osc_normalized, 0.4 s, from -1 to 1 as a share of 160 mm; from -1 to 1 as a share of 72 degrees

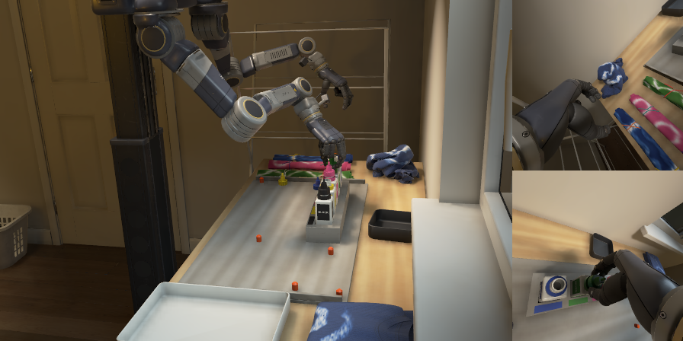R 492 11 149, -1 1 -100, 85 -52 -1, 22, tips 15 27 124, 24 64 126, 5 64 125, -10 42 56, -22 42 51. L 463 460 227, 0 0 -100, -97 26 0, 60, tips 15 -9 124, 24 -84 125, 7 -84 125, -10 -40 66, -22 -39 60. Base. Camera 652 -1601 674, -22 92 -32, 97 22 -5

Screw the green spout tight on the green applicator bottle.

[-0.006, 0.006, -0.001, -0.002, 0.002, -0.180, 0.85, 0.000, 0.000, 0.000, 0.000, 0.000, 0.000, 0.000, 0.000, 0.000, 0.000, 0.000, 0.000, 0.000, 0.000, 0.000, 0.000, 0.000, 0.000, 0.000, 0.000, 0.000, -0.25, 0.000, 0.000, 0.000, 0.000, 0.000, 0.000, 0.000, 0.000, 0.000, 0.000, 0.000, 0.000, 0.000, 0.000, 0.000, 0.000, 0.000, 0.000]
